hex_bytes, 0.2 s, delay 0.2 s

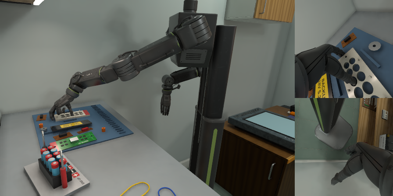R 150 481 1275, 2 80 60, -6 60 -80, 81, tips 13 -10 103, 18 89 104, 3 90 105, -11 90 102, -24 88 86. L -408 407 916, 0 100 0, 87 0 50, 80, tips 13 7 104, 20 -85 105, 6 -86 106, -8 -33 55, -18 -33 50. Base. Camera 1285, 1 31 95, 100 -3 0

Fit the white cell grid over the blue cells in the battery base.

8008008008008008000008008008008008008008008008008008008008008008007FE7FA80B80080080022C8017CC7FC80183D7FB800826800800800800800800800800800800
